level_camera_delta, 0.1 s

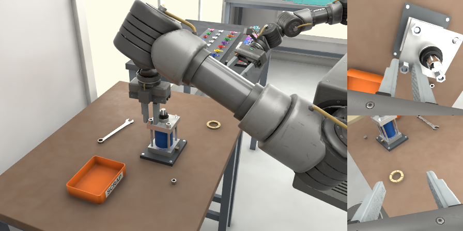R 217 503 1106, -69 50 -52, -60 0 80, 66. L -69 527 834, 0 100 0, 94 0 -33, 21. Base. Camera 658, 0 53 85, 100 0 0

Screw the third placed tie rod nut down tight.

R500500500500500500500 L499500500500440500500 B500500500
